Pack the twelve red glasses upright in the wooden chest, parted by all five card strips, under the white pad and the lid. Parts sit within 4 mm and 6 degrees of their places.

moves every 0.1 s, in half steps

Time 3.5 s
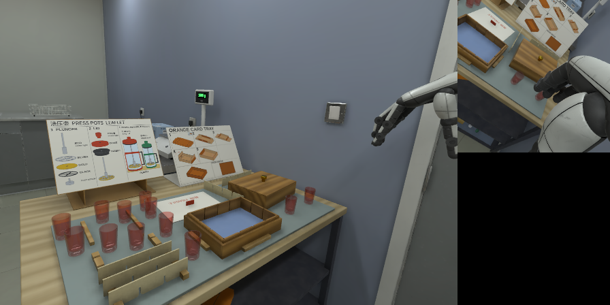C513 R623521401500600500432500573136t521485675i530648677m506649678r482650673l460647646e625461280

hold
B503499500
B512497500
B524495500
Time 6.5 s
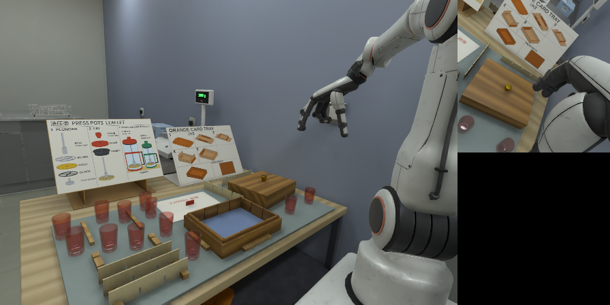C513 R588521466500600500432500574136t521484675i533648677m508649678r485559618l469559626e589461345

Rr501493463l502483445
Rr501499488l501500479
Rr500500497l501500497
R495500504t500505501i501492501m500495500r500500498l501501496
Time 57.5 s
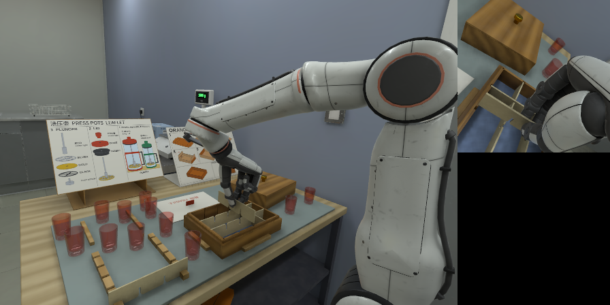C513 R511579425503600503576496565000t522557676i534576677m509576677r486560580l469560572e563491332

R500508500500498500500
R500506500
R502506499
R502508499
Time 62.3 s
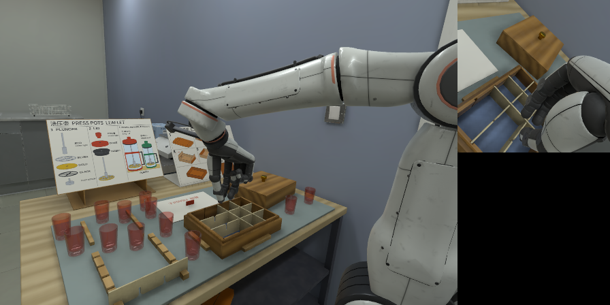C513 R501568410503600503551496586012t521550676i534583678m509583678r486557593l469556584e573491324

R470496452498464501500
R467500449499464503500
R466500447499464503500
R466498447498464501500
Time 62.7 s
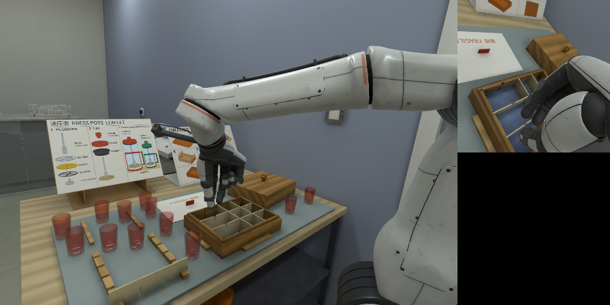C513 R493568399502600503525496597012t521550676i534583678m509583678r486557593l469556584e581492321

R466500447496464502500
R466500447496466502500
R466498447496466502500
R464498448497464503500
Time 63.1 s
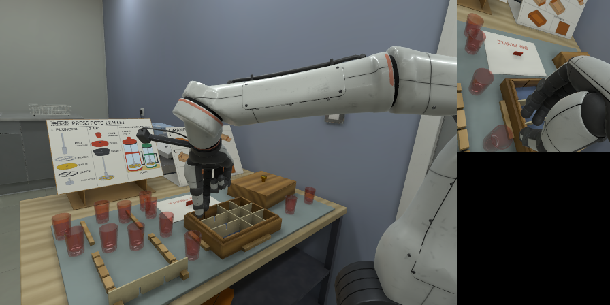C513 R485568387501600503498497600012t521550676i534583678m509583678r486557593l469556584e587493321

R466500447497464503500
R466500447496464502500
R464498448496464502500
R465500450498464501500
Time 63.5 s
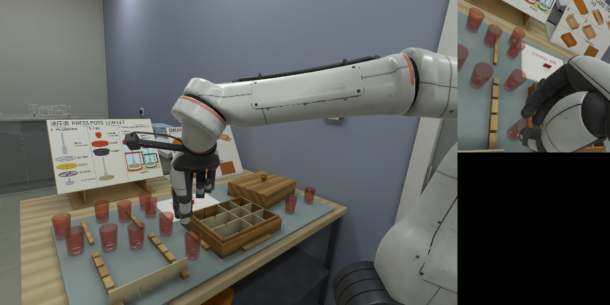C513 R478568375501600502471498596012t521550676i534583678m509583678r486557593l469556584e592495322

R468502451496464502500
R472502455496464502500
R479502466497464503500
R481506471497466503500
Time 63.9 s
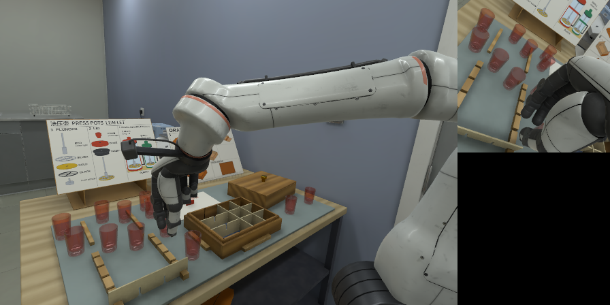C513 R472569366500600501446499584012t521550676i534583678m509583678r486557593l469556584e595495323

R478518468496470502500
R475532463496476502500
R479554466499486503500
R482570473
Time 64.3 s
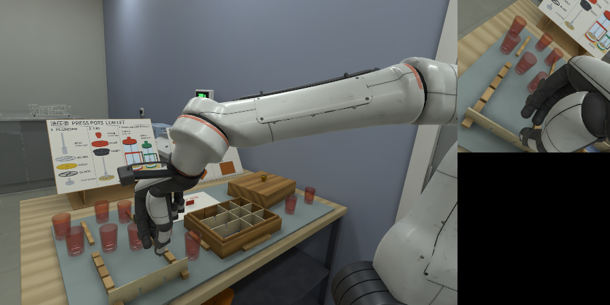C513 R467578359500600501434499575012t521550676i534583678m509583678r486557593l469556584e594495324

R489562485498500501500
R498540494
R502520499
hold
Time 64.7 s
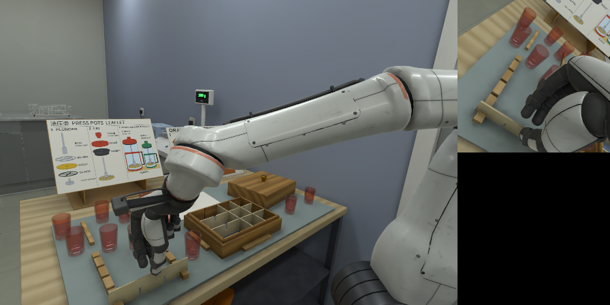C513 R465586357500600500434500575012t521550676i534583678m509583678r486557593l469556584e590494326

hold
hold
R501508502
R501516502
R502524504
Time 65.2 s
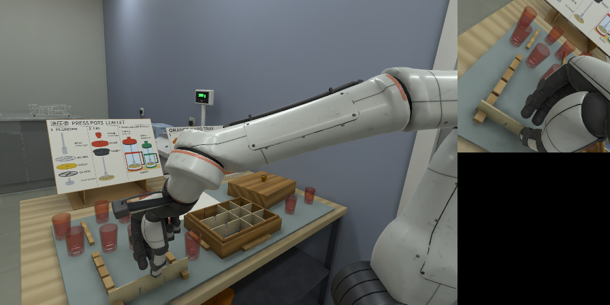C513 R465588357500600500434500575012t521550676i534583678m509583678r486557593l469556584e590494326

R502528504t500502500i500498500m500498500
R503526501498500501500t500504500i500496500m500495500
R502520499i500496500
R503510501t500504500i500496500m500495500
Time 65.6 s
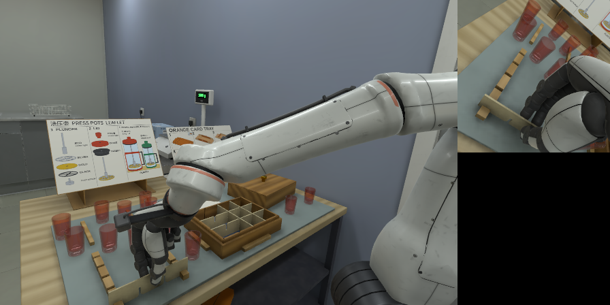C513 R465593357500600499434500575005t521553676i534580678m509579678r486557593l469556584e588493326

R501502502t500504500i500496500m500495500
Ri500495500m500495500
Rt500499500i500497500m500499500
Rt501507498i499498499m499497498r500500499l501500499
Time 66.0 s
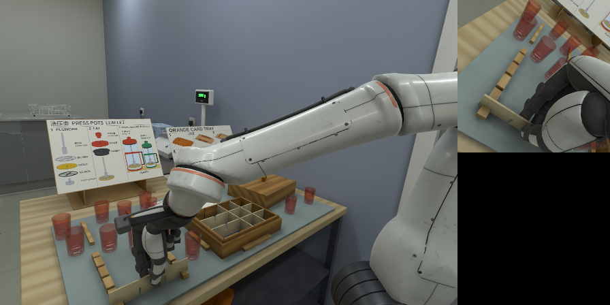C513 R465593358500600500434500575001t521554677i534576678m510576678r486557593l469556584e588493326

R502486499t502515495i498496498m499494497r500500496l501501496
R503468501t502520493i498494497m499492496
R502444506t502518494i498493497r500500496l501501496
R507428512i498492497m499491495r500500496l501501497
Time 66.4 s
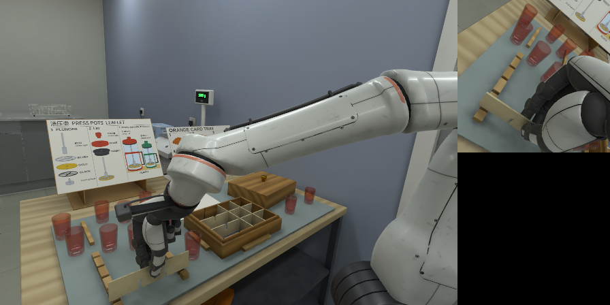C513 R466587358499600500434500575000t521557676i533576678m509576678r486557589l470557580e590494325

R516424526500500500500r500500496l500501497
R523434538500504500500r499501496l500500497
R522456536500516500500r499501496l500501497
R516478528502530499500
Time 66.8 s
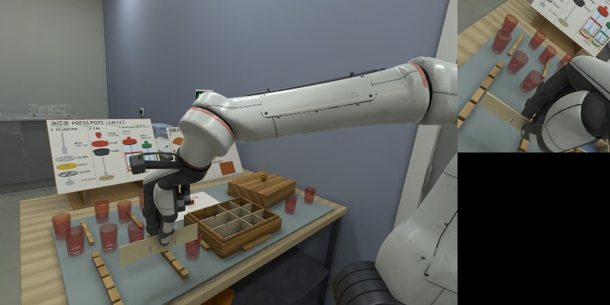C513 R470573364499600499438500579000t521557676i533576678m509575678r486557584l470558576e596496322

R513490525502536499500r500501497l500501497
R516494526502538499500
R518496531501538497500r500502498
R520496535503536497500
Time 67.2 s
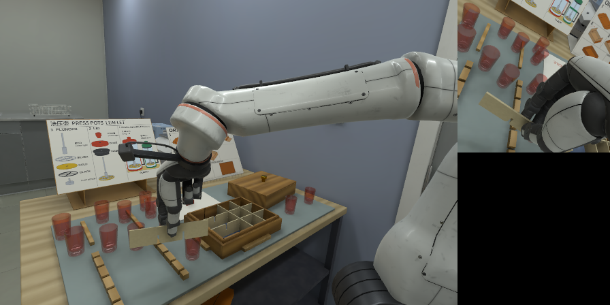C513 R473571370499600500462499593000t521557676i533576678m509575678r486559581l469559573e592495323

R525500542503536497500
R528500545502536499500t501517494r499502499
R529500546502536499500
R527500547504538498500
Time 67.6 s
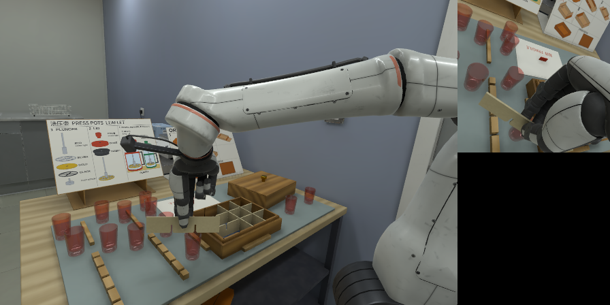C513 R479571379499600501488499599000t521557676i533576678m509575678r485561580l469559573e588494323

R527502547504538498500
R527502547501536497500
R529502546501536497500
R527500547504536498500
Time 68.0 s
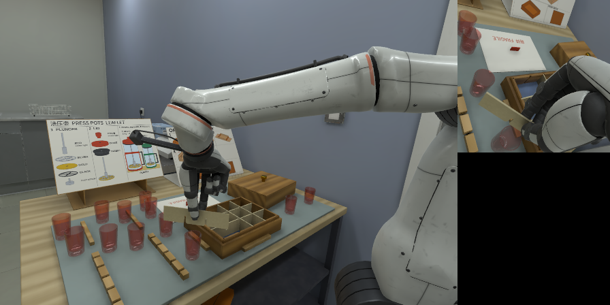C513 R485571390500600501516499599000t521557676i533576678m509575678r485561580l469559573e582492323

R529500546504536498500
R529500546504538498500
R527502547501536497500
R527502547501536497500
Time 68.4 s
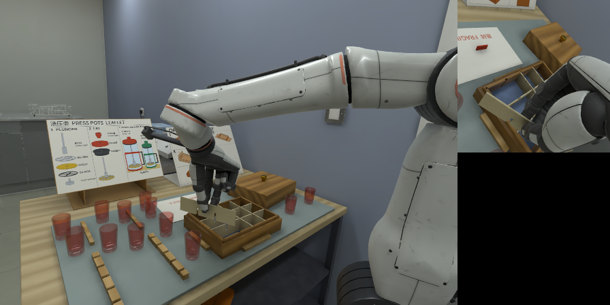C513 R491571400500600502542498591000t521557676i533576678m509575678r485561580l469559573e574491325

R527500547504536498500
R528500545504536498500
R523502538502536499500
R518504531502534499500
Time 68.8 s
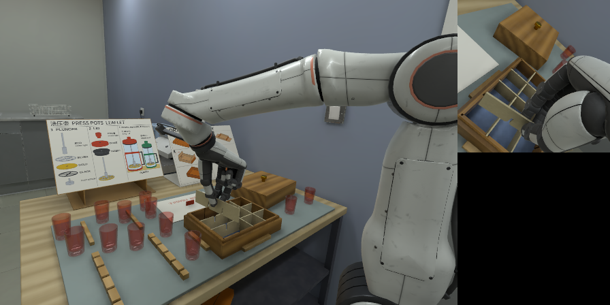C513 R496571409501600503566497575000t521557676i533576678m509575678r485561580l469559573e566491329

R517514530501528497500
R519528529501518497500
R513532520502508499500
R508530509
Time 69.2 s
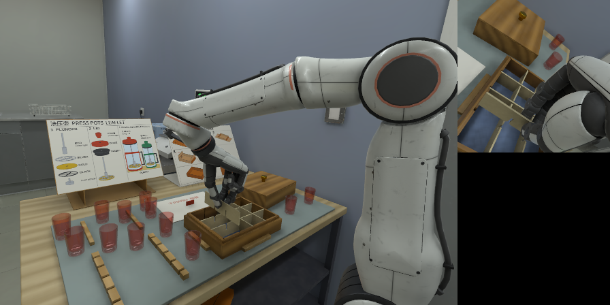C513 R500576415502600503576496564000t521557676i533576678m509575678r485561580l469559573e560491332

R503518501
R502506499
R502498499
hold
hold
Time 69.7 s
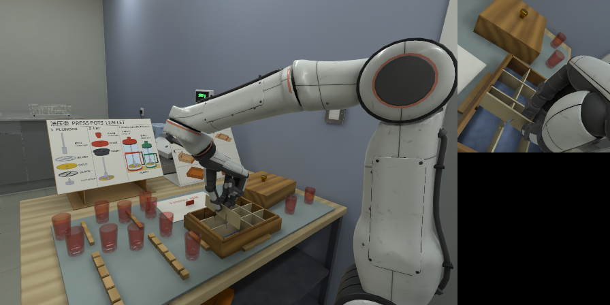C513 R500579415502600503576496565000t521557676i533576678m509575678r485561580l469559573e560491333

R502500499500498500500
R500502500502494499500
R500504500502494499500
R500504500502494499500t500516494
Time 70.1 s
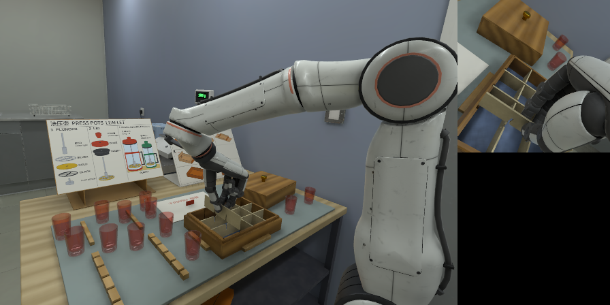C513 R500579415503600504574495567000t521557676i533576678m509575678r485561580l469559573e560491332

R502504499
R502504499
R502504499
R502506499
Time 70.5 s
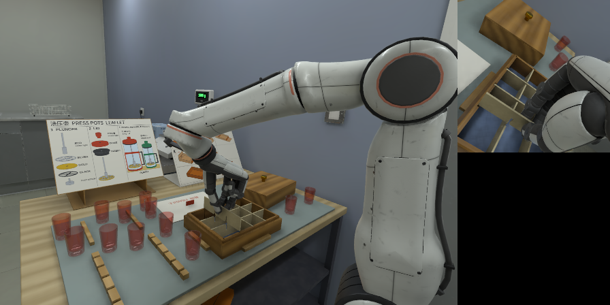C513 R500581415503600505573495568000t521557676i533576678m509575678r485561580l469559573e561491332

R502508499
R502510499
R502510499
R500510500
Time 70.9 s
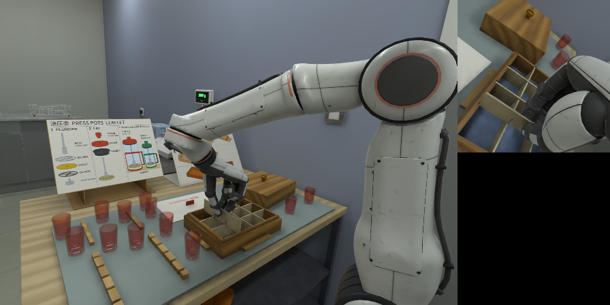C513 R500583415503600505573495568000t521557676i533576678m509575678r485561580l469559573e560491332

hold
R503502501
hold
hold
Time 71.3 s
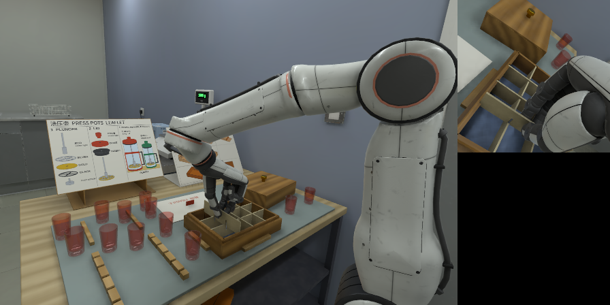C513 R500584415503600505573495568000t521557676i533576678m509575677r485561580l469559573e560491333

hold
R502500499
R502506499
R502512499
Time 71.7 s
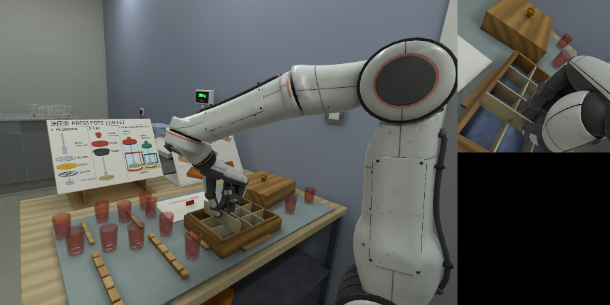C513 R500584415503600505573495568000t521557676i533576678m509575677r485561580l469559573e560491333

R502516499
R500518500
R500518500
R502518499
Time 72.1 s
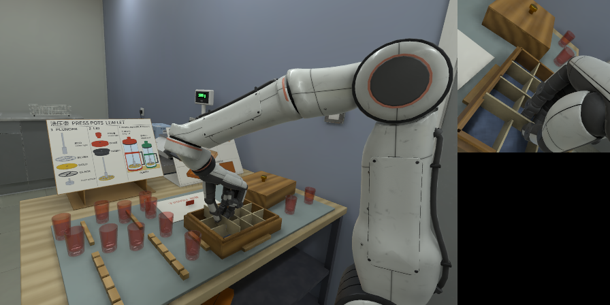C513 R500588415503600505573494568000t521557676i533576678m509575677r485561580l469559573e559491333

R502516499
R502514499
R502512499
R502510499
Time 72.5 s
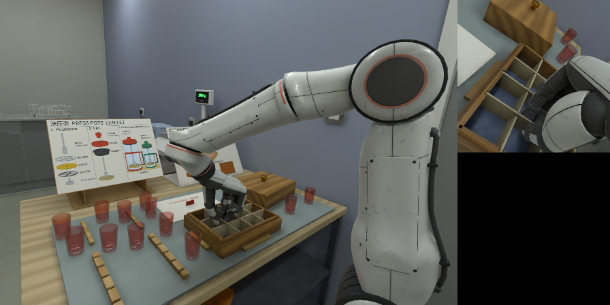C513 R500592415503600505573495568000t521557676i533576678m509575677r485561580l469559573e558492334

hold
hold
Rt500508497i499496498m500496498
R501500502t499500500i500499500m500499500
Rt500499500i500501500m500501500
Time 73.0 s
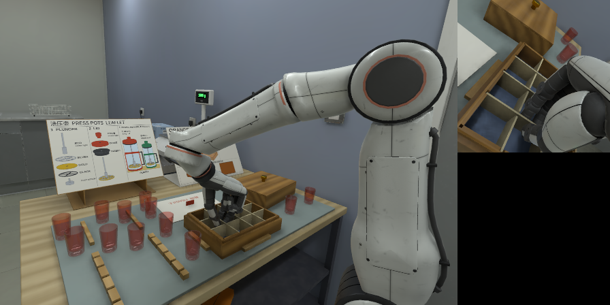C513 R500592415503600505573495568000t520555676i533577678m509576678r485561580l469559573e558492334

R503498501t500499500i500502500m500502500
Rt500499500i500503500m500502500
Rt500498500i500503500m500503500
R500498500t501495500i500504500m500505500r500499502l500499502
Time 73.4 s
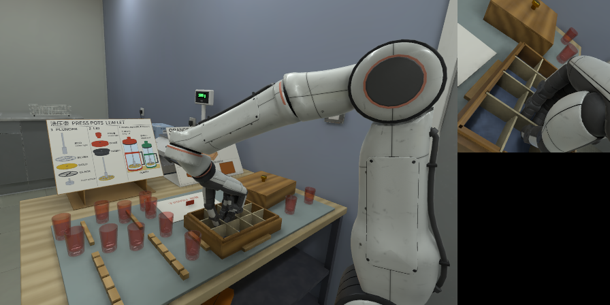C513 R500592415503600505573495568005t520553676i533580678m509579678r485561580l469559573e558492334

Ri500504500m500505500r500497509l501497508
Rr500499507l500499506
Rr500499503l500499503
R502492499r500500503l501500502
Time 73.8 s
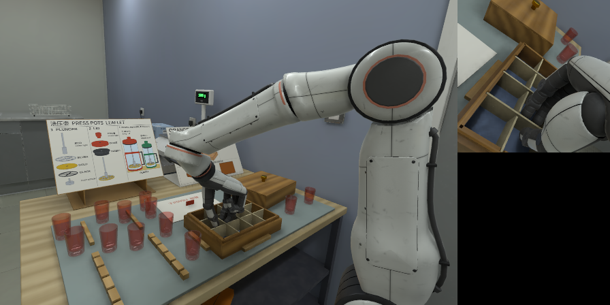C513 R500592415503600505573495568012t521550676i533583678m509583678r486558587l469557579e558492334

R502478499l501500502
R503458501r500500503l501500502
R505438502r500500503l500500502
R515426509l500500502
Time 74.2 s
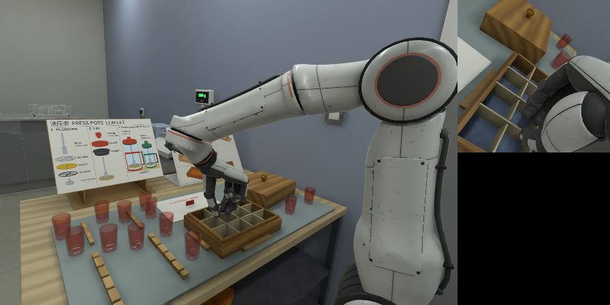C513 R500581416503600505573495568013t521549676i533583678m509583678r486558592l469556582e560491332

R529426518r500499502l501500502
R548440530500496500500t500494500i501506500m500507500r500499502l501499501
R566462541498486501500t500488500i501512500m500512500l501499501
R579478551497482499500t500484500i500516500m500516500
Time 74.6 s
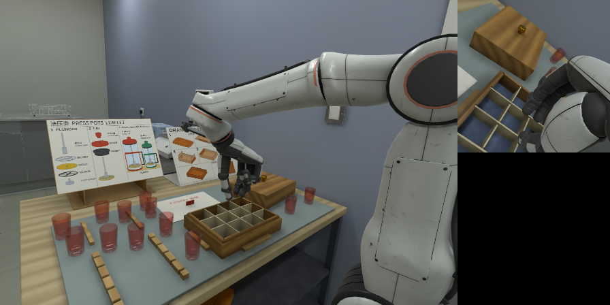C513 R512570423502600504568496573030t521541676i534592678m509593678r486557594l470556584e568491327

R587490554500482500500t500488500i500512500
R587498554500484500500m500506500
R587500554500486500500
R587500556500486500500
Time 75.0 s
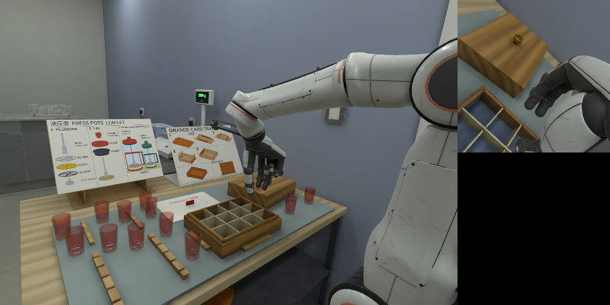C513 R530569435501600502559498581048t521532676i534601678m509601678r486557594l470555584e572491321

R587500554500486500500
R587498554502486499500
R587500556503486501500
R587500556503484501500
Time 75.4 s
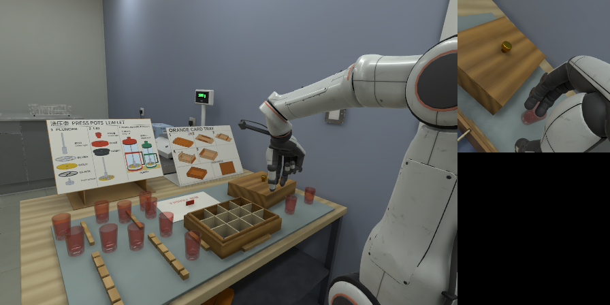C513 R549569447499600500549500587049t521532676i534602678m509601678r486557594l470555584e570491319

R587502556502484499500
R578514549502486499500
R562538538502492499500
R541546524502496499500
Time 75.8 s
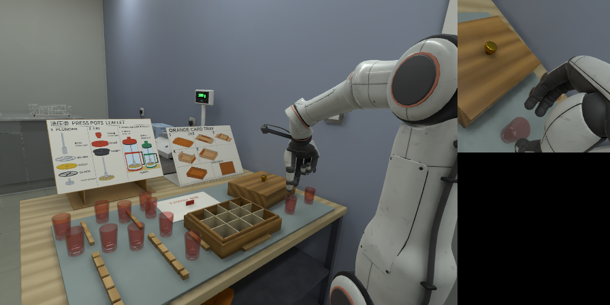C513 R564574457499600499540501591049t521532676i534602678m509602678r486557594l470555584e568491323

R518542512
R503528503
hold
R500502500
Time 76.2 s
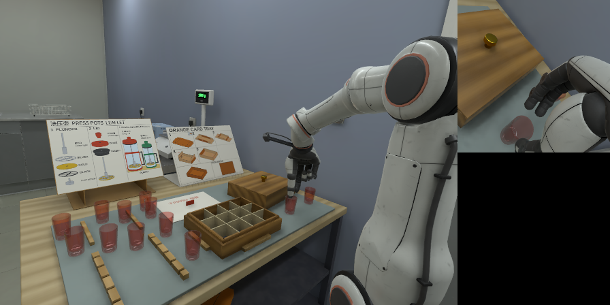C513 R566579458499600500540500592049t521532676i534602678m509602678r486557594l470555584e567491326

hold
hold
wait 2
R498500496
hold
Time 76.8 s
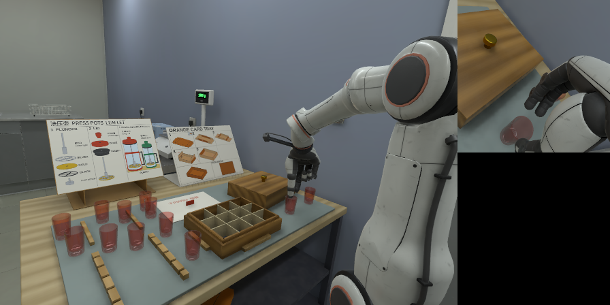C513 R566579458500600500540500592049t521532676i534602678m509602678r486557594l470555584e567491326

hold
hold
R500508500
R500516500
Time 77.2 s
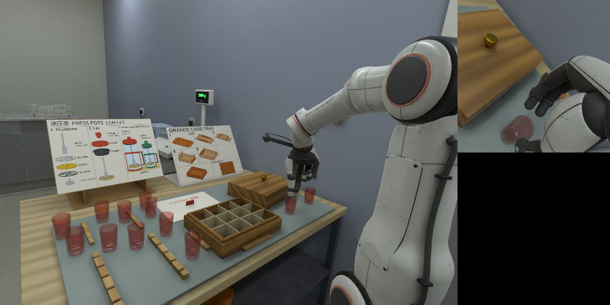C513 R566580458500600500540500592049t521532676i534602678m509602678r486557594l470555584e567491326

R502524499
R501526497t500502500i500498500m500498500
R499524498t500505500i500496500m500495500
R499520498i500496500
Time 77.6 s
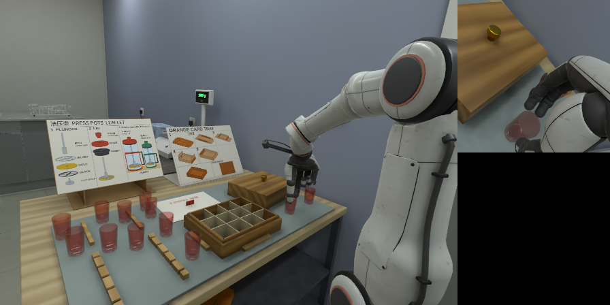C513 R566586458500600500540500592044t521534676i534599678m509599678r486557594l470555584e567491327

R500510500t500504500i500496500m500495500
Rt500503500i500496500m500495500
Rt500498500i500496500m500499500
Ri500496500m500501500
